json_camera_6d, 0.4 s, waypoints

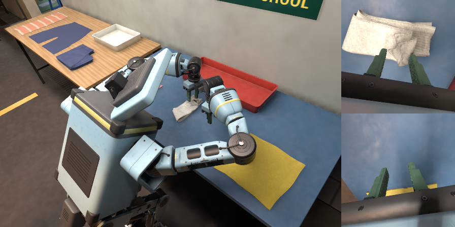R 208 24 1134, 12 70 70, 69 -56 45, 40. L 127 -91 1329, 1 76 65, 81 -39 45, 45. Base. Camera 945, -11 -71 -70
{"right": {"position": [0.208, 0.024, 1.134], "rotation": [-0.710, -0.430, 0.557, 0.693, -0.564, 0.448], "gripper": 0.040}, "left": {"position": [0.127, -0.091, 1.329], "rotation": [-0.590, -0.516, 0.620, 0.807, -0.387, 0.446], "gripper": 0.045}, "base": [0.000, 0.000, 0.000]}

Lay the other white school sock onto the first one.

{"right": {"position": [0.207, 0.024, 1.134], "rotation": [-0.710, -0.430, 0.557, 0.693, -0.564, 0.448], "gripper": 0.040}, "left": {"position": [0.072, -0.084, 1.281], "rotation": [-0.471, -0.573, 0.671, 0.870, -0.428, 0.244], "gripper": 0.057}, "base": [0.000, 0.000, 0.000]}
